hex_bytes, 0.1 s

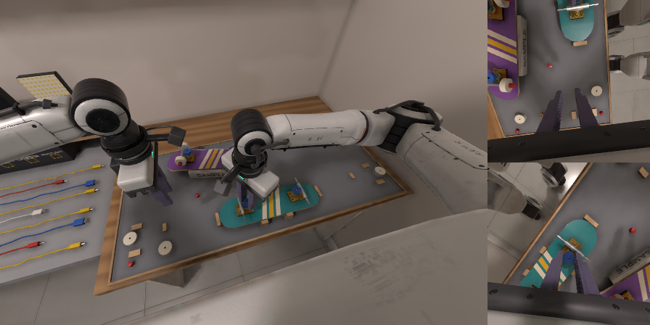R 11 459 221, 0 100 0, -72 0 69, 24. L -197 404 211, 0 100 0, 28 0 -96, 26. Base. Camera 1349, 0 79 62, 100 0 0

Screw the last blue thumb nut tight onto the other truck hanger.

800800800800800800B22800800800800800800CC1800800800
